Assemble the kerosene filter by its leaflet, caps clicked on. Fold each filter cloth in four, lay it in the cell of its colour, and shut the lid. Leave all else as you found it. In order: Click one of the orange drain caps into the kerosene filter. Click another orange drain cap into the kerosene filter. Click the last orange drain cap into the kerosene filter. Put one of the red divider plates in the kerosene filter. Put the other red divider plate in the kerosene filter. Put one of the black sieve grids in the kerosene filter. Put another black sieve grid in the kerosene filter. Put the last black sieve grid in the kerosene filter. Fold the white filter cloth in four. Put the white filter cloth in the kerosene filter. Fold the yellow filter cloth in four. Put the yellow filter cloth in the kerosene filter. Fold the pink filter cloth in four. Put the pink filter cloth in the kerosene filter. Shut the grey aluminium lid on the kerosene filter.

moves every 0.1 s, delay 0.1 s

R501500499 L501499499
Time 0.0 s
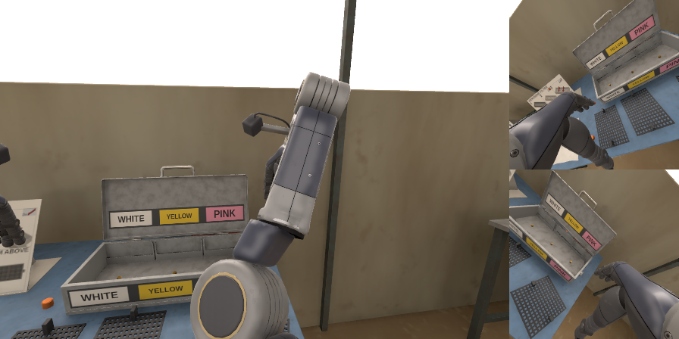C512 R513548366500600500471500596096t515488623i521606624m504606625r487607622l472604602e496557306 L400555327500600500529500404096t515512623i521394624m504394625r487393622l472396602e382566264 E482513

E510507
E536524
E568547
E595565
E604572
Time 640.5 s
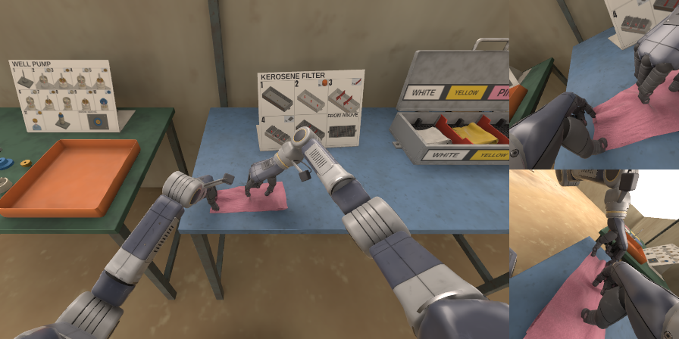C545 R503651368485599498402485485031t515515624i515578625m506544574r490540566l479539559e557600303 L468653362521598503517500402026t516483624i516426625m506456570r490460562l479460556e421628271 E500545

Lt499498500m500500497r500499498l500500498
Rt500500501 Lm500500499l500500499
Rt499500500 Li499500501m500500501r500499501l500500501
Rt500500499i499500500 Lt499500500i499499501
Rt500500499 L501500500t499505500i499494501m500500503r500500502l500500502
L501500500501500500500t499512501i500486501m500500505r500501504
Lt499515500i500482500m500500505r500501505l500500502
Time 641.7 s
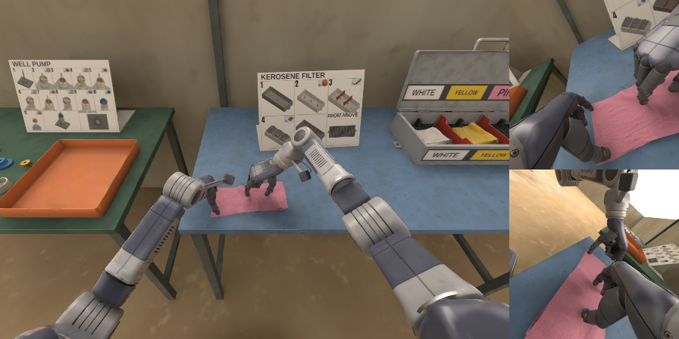C545 R503651367485599498402485485032t515515625i515580626m506544574r490540566l479539559e557600303 L468653362521598504517500402053t516500624i515406625m506456574r490460566l478460559e421628271 E500545

Lt499497501i500504501
Ri500498499 Lt500491501i500509501m500500499r500500498l501500500
Ri500498500 Lt500486501i500512501m500500497r500500497l500500497
Lt500484500i500514500
Li501509500m500500497r500500497l501500497
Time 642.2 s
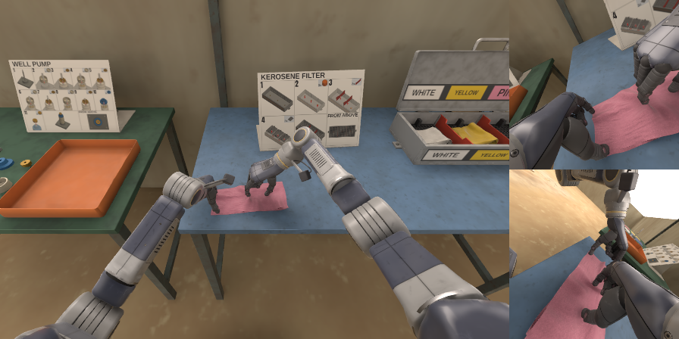C545 R503651368485599498402485485030t515515625i515578625m506544574r490540566l479539559e557600303 L468653362521598504517500401040t516491625i515416626m506456572r490460564l479461557e421628271 E500545

Li501505499m500500497r500500497l501499498
Ri499500500 Lt500494499i500504499m500500497l501499498
Lm500500497r500500497l500500498
Lr499499498l499499499
Rt500499499 Lm500501500r499498500
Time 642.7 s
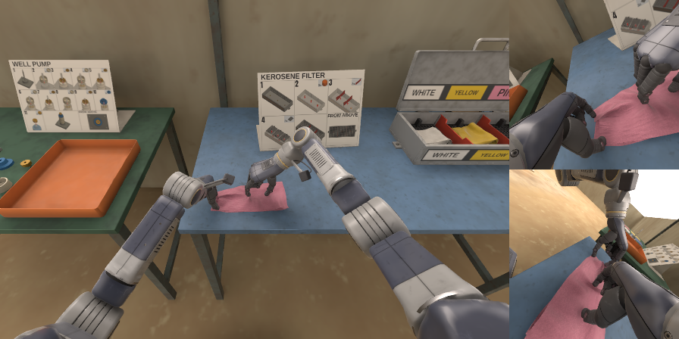C545 R503651368485599498402485485030t515515625i515577625m506544574r490540566l479539559e557600303 L468653362521598504517500401024t516480624i515425625m506456567r490460560l479460554e421628271 E500545

Lm500500502r500499502l500500502
Ri501501501 L501500499t499500500
L502500499t499506501i500494501m500500503r500500502l501501502
L504500499t499515501i499486501m500500504r500501503l501501503
Rt500500501 L505500499t500519500i500483500m500500505r500501503l500501504
Ri500500499 L505500499t500517499i500486499r500500502l500501502
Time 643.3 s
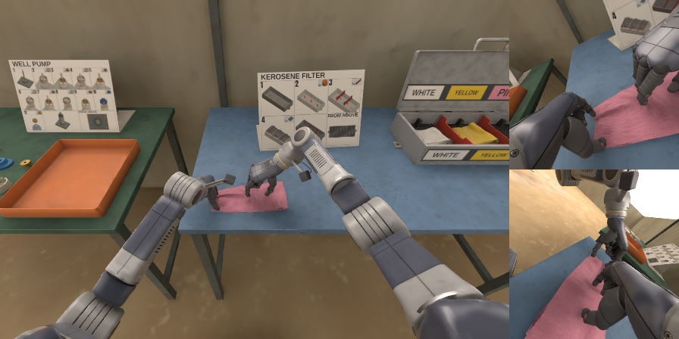C545 R504652367485599498402485485031t515515624i515579626m506544574r490540566l479539559e557600303 L469653362521598504517500401032t515485625i515419626m506456571r490459563l479460557e422628271 E500545

L505500499t500512499i500493499r500500502l500500502e498497505
Lt500507499i500498500l500500501e498497504
Rt500499500 L501499500
Lt500499500
Lt500497501
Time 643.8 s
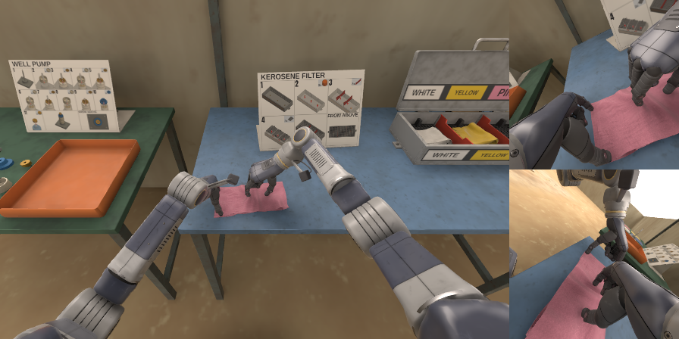C545 R504652367485599498402485485030t515516624i515579625m506544574r490540566l479539559e557600303 L471653362521598504517500401057t515504624i515406625m506456574r490460566l478461560e421627272 E500545

Lt500497501
Lt500497500
Lt500498500
Lt500498500i500503500
Lt500493501i500508501m500500498r500500498l501500498
Lm500500497r500500497l501500497
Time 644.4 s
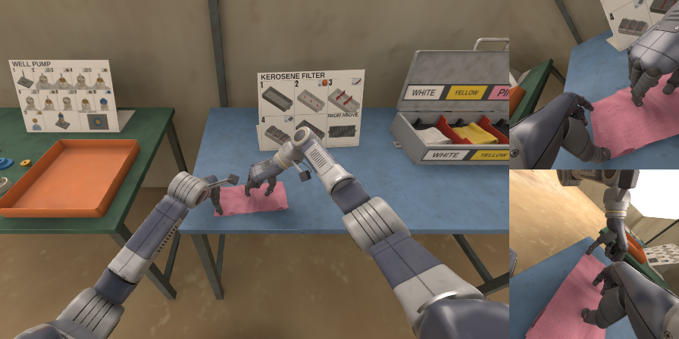C545 R504652368485599498402485485031t515516624i515579625m506544574r490540566l479539559e557600303 L471653362521598504517500401053t515500624i515407625m506456574r490460566l478461560e421627272 E500545

Lt500496500i500504500m500500497
Rt500498500 Lt500499500i500500499m500500497r500500497l500500498
Lr500499498l500499498
Lt500499500i500501500l500499499
Li500501500r500499500
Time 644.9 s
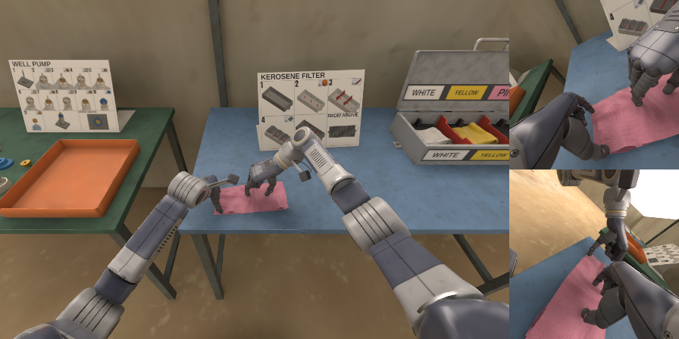C545 R503652367485599498402485485031t515515624i515579625m506544574r490540566l479539559e557600303 L471653362521598504517500401045t515495625i515413625m506456570r491459562l479460556e421627272 E500545

Lt500502500i500497501m500500502r500500502l500500502
L501500500t500508500i500491500m500500504
Lt500510500i500489500m500500504r499500502
L500499501t499509499r499500502l500500502
L500497501t499506499r500500502
L500496500
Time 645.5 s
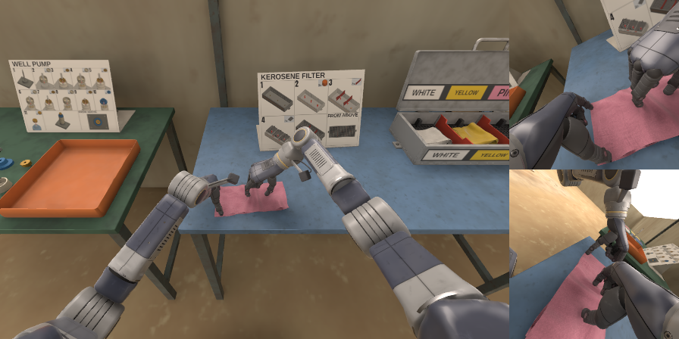C545 R503652367485599498402485485031t515515624i515579625m506544574r490540566l479539559e557600303 L471652363521598504517500402060t515504624i515402626m506456574r490459565l478460559e421627273 E500545

Lt501500500r500500501l500501501
Lt500499500
hold
Lt500499500
Rt500504500i500495500 L501498499t500493500i500505500
R500498499t500505500 L501496499t500487500i500511500l501500500
R500495499 L500491499t500488500i500510499
R500491498t500504500i500496500e504496502 L499485499t500488500i500509499
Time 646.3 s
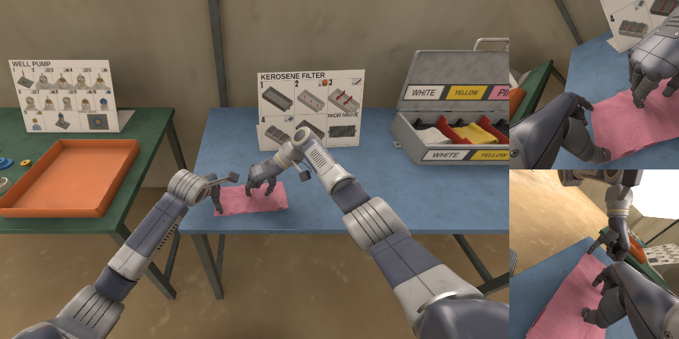C545 R504651367485599498402485485027t515518624i515575625m506544574r490540566l479539559e557600303 L471651363521598504517500401051t515498624i515408626m506456574r490460566l478461560e421626273 E500545

R499488498t500503500i500496500 L496479497501502501500t500488500i500511500
R497490498501500498500t500503500i500496500 L490477492502505502500t500489500i500513500
R495493497501501496500t500501500i500499500 L484477488502508502500t500490500i500512500
R493495496501502496500t500509498i500491498m500500498r500500498l500500499 L479477485503511503500t500491500i500512500
R492497496501502496500t499500500i499500500m500500501r500501500l500500501 L477478484503512504500t500492500i500510500
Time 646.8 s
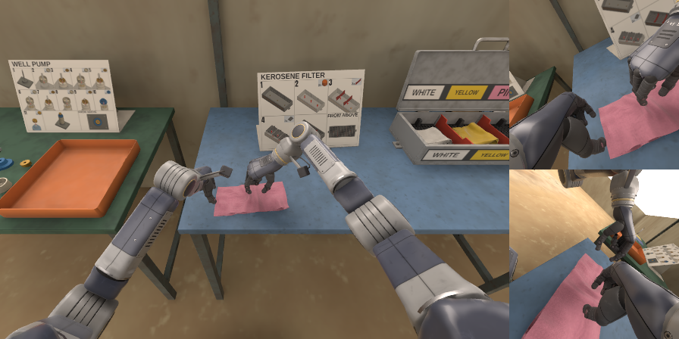C545 R502647367488599498402488485020t515522624i516570625m506544574r490540566l479539559e559599303 L467641360519598505510503401024t515481624i515426625m506456574r490459566l479461560e418625273 E500545

R493499496501501496500t500507499i500493499m500500499r500500499l500500499 L477479484503512504500t500493500i500505500e483498488
R494499497500501496500t500499501i500502501m500500501r500500501l500500501 L478479484504512503500t500497500i500503500e483497489
R496500498500501496500t500499501i500502501 L479479485504512503500t500500499e485496489
R496501498501501497500 L480479486504512504500t501494498i501509498m500500499r500500499l500500499
R497502497501501498500t500498500 L481480487504512504500t500499500i500502500m500500501r500501500
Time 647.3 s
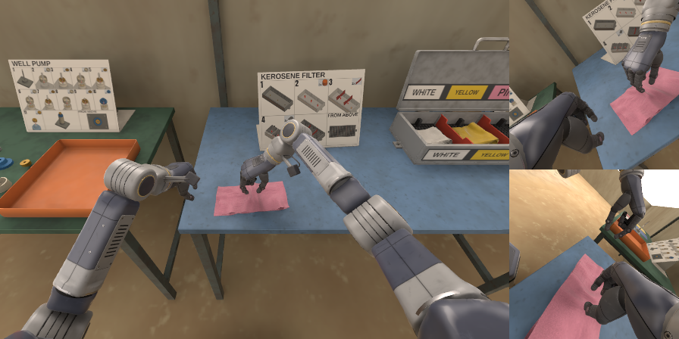C545 R499647366496600499401496488014t515526624i515568625m506543574r490540566l478539560e558599304 L454629352514599509487510401012t515473624i515435626m506456574r490459566l479461560e410624266 E500545

R498503497500501498500 L482481486504512504500t501493499i501506498m500500499r500500499
R499502498500500498500 L482480487504512504500t499501501i499496501
R499502498501500498500 L483481488503511504500m500500501r500500501l500500501
R499501498 L486485489503509503500m500500501
R499501498500501499500 L489488491502507502500
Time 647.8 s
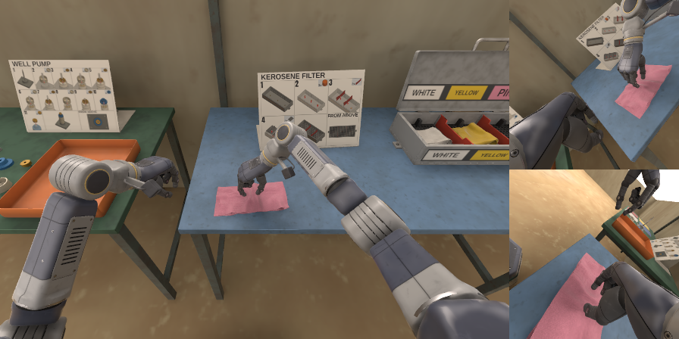C545 R498648366500600500401500489017t515524624i515569626m506543574r490540566l478539560e557600303 L444618346509599514465516408007t515469624i515438625m507456573r490460565l479461559e403622262 E500545

L493492494501505502500
L496495497
R501500499
hold
hold
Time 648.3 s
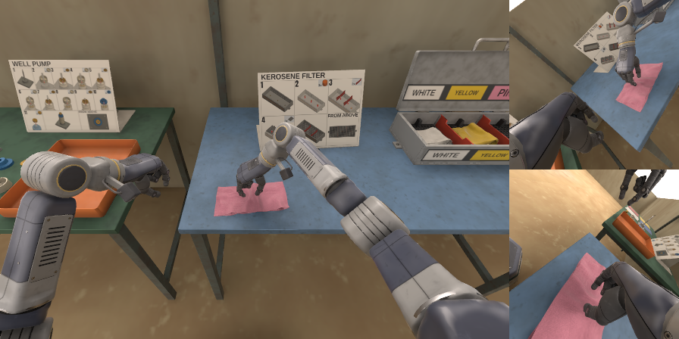C545 R497649365501600500401501490017t515524624i515569626m506543574r490540566l478539560e557600303 L440615344507599515457517411009t515470624i515436625m507456574r490460566l478461560e400620261 E500545

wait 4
L502499499
hold
hold
R501502499
R502504499
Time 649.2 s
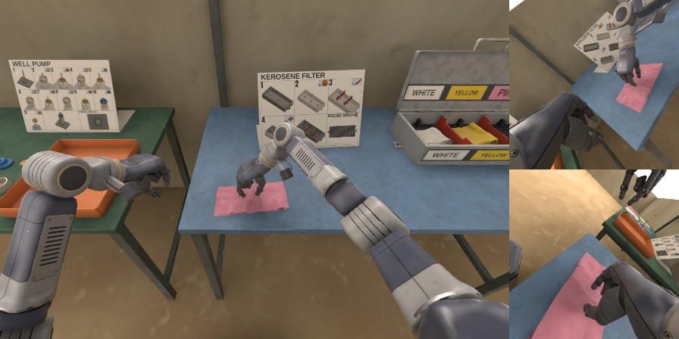C545 R497649366501600500401501489017t515524624i515569626m506543574r490540566l478539560e557600303 L440615344507599515457517411009t515470624i515436625m507456574r490460566l478461560e400620261 E500545

R501506499
R501507499
R501506498
R501504498
R501502499
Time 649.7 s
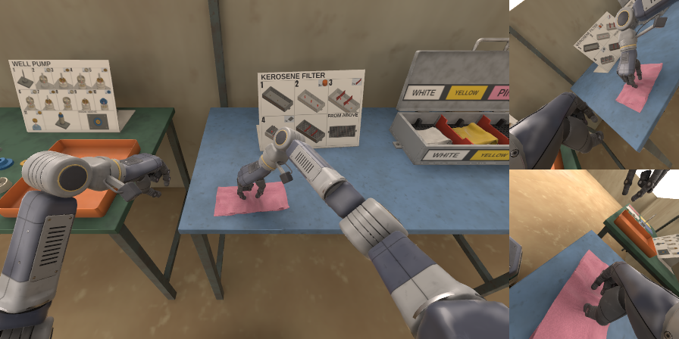C545 R498653365501600500401501490017t515524624i515569626m506543574r490540566l478539560e556601303 L440615344507599515457517411009t515470624i515436625m507456574r490460566l478461560e400620261 E500545

R500501499
hold
R501501499
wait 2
Rt500505500i500495500
hold
Rt500505500i500494500
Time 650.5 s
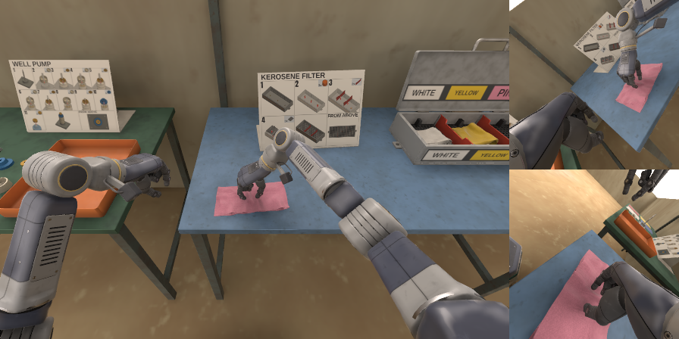C545 R497653366501600500401501489016t515525624i515568626m506543574r490540566l478539560e556601303 L440615344507599515457517411009t515470624i515436625m507456574r490460566l478461560e400620261 E500545

Rt500504500i500493500
Rt500504500i500493500
Rt500505500i501492499
Rt500505500i501491499
Rt500505500
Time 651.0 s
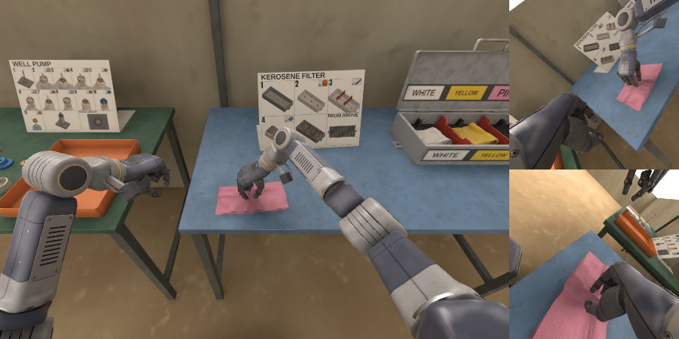C545 R497653366500600500401500489006t515531625i515560626m506543574r490540566l478539560e556601303 L440615344507599515457517411009t515470624i515436625m507456574r490460566l478461560e400620261 E500545

Rt500506500i501494500
Rt500507499i501495499
R500502498t500507499i501494498
Rt500504499i500497499
Rt501512496i502489496m500500499r500500499l500500499
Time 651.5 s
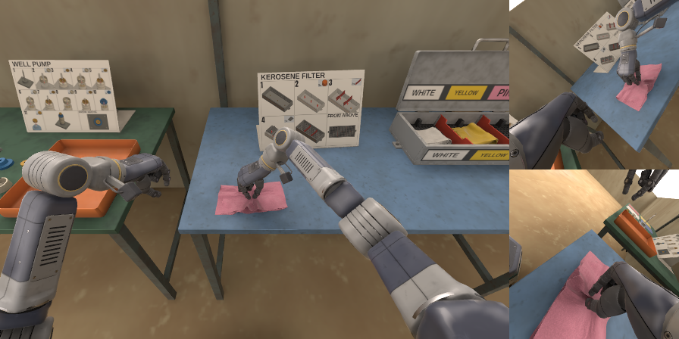C545 R498653366501600500401501490000t515534625i517553626m506543574r490540566l478539560e556601303 L440615344507599515457517411009t515470624i515436625m507456574r490460566l478461560e400620261 E500545

Rt502520492i503482492m500500497r500500497l501500497
Rt503525490i505477489
Rm500500497r500500497l501501497
Rm500500497r500500497l501500498
Ri504478490m500500497r500500497l500500498
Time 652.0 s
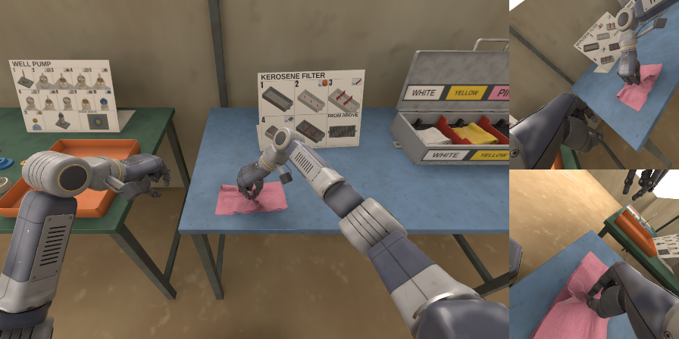C545 R497653366501600500401501490000t514537624i517550625m506544570r490540562l479540556e556601303 L440615344507599515457517411009t515470624i515436625m507456574r490460566l478461560e400620261 E500545

Rm500500497r500500497l500500498
Rm500500497r500500497l500500498
Ri504478489m500500497l500501498
Rt504524490m500500497r500501498l500501498
Rl500501498
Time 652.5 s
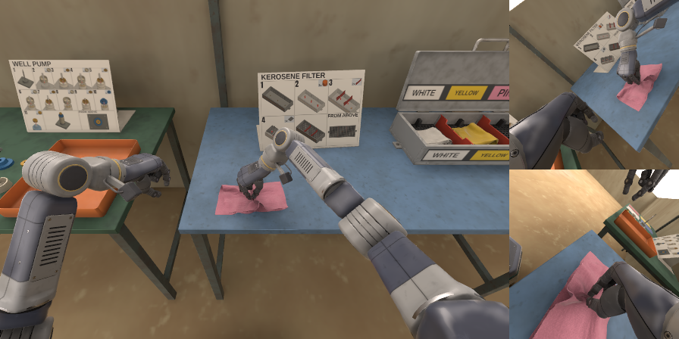C545 R497653366501600500401501490000t514536624i517549625m506544565r490540558l479540553e556601303 L440615344507599515457517411009t515470624i515436625m507456574r490460566l478461560e400620261 E500545

Rm500501498r500501498
Rr499501499l500501499
Rm500501499
Rr499502499
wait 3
R502500499t504526489i505476488
R502498499t504527489
R501495499
R501493498
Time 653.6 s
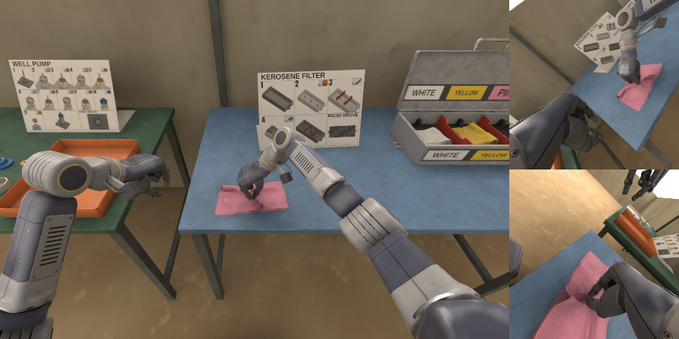C545 R498652366501600500401501490000t514536624i517550625m506545563r489543556l478542551e556601303 L440615344507599515457517411009t515470624i515436625m507456574r490460566l478461560e400620261 E500545

R501491498i505475487
R501490499
R500489499
R500489499
R501489499
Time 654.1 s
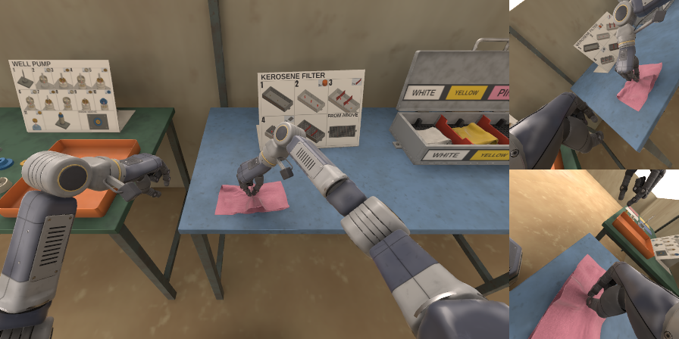C545 R497648365501600500401501489000t514537625i517550625m506545563r489543556l478542551e557600303 L440615344507599515457517411009t515470624i515436625m507456574r490460566l478461560e400620261 E500545

R501489499
R501490499
R501492499
hold
R500498498
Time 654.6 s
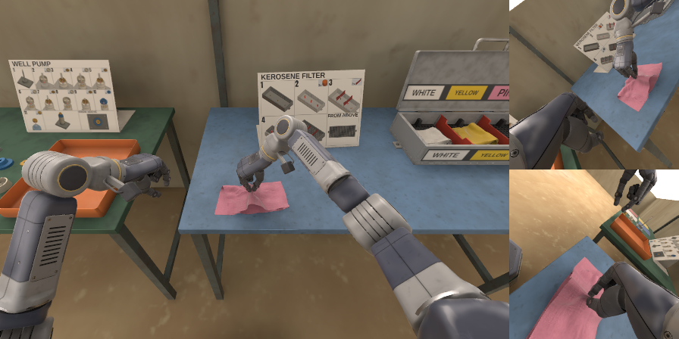C545 R498643366501600500401501490000t514537625i517550625m506545563r489543556l478542551e558599304 L440615344507599515457517411009t515470624i515436625m507456574r490460566l478461560e400620261 E500545

hold
hold
hold
R501500497 B501500500
R501500496 B503500500
R501500494 B505500500
